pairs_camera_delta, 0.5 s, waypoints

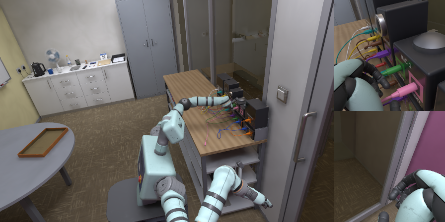R 376 359 837, 52 53 67, 61 32 -73, 12, tips 14 22 91, 14 57 92, 6 36 62. L 523 -16 1669, 66 60 45, 16 47 -87, 12, tips 14 -22 90, 15 -57 92, 6 -37 62. Base. Camera 1013, -13 -86 -49

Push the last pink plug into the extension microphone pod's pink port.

R: position x=-1 y=+0 z=+0 rotation rx=-0.2 ry=+0.3 rz=+0.0 grip=+1 thumb thumb_x=+0 thumb_y=+0 thumb_z=+0 index index_x=+0 index_y=+0 index_z=+0 middle middle_x=+0 middle_y=+0 middle_z=-1 | L: position x=-44 y=-11 z=-29 rotation rx=+1.2 ry=+8.0 rz=+1.0 grip=+1 thumb thumb_x=+0 thumb_y=+0 thumb_z=+0 index index_x=+0 index_y=+0 index_z=+0 middle middle_x=+0 middle_y=+0 middle_z=+0 | base forward=+0 left=+0 turn_left=+0.0
